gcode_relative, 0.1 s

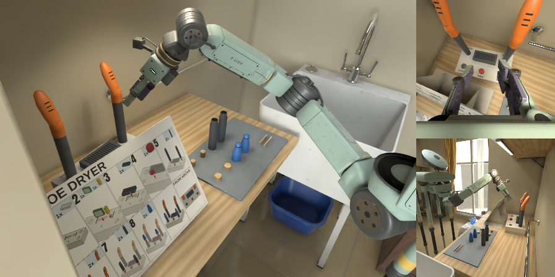R 860 184 1114, 52 34 -79, 45 -89 -8, 50. Base. Camera 269 591 1514, 50 -62 -61, -75 -66 6

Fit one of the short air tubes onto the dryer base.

G91 G1 X-6.7 Y-21.6 Z-9.0 A-0.8 B0.5 C-0.6 S50.2
